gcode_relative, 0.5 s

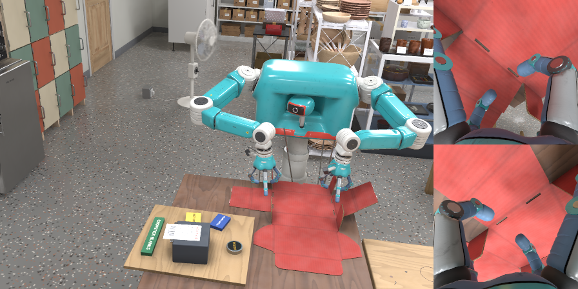R 454 -143 77, 1 10 -99, -9 99 10, 42, tips 0 -28 111, 96 0 108, 0 28 111, -92 0 112. L 445 122 79, 1 -8 -100, 1 -100 8, 41, tips 0 27 112, 95 0 110, 0 -27 111, -96 0 108. Base. Camera 1880 -166 940, -89 -11 -45, -14 99 4

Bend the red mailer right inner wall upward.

T1 G91 G1 X-0.9 Y-92.5 Z-50.2 A5.0 B1.2 C-4.0 S42.4
T2 G91 G1 X2.7 Y-58.6 Z-65.6 A3.5 B0.7 C-0.3 S41.2
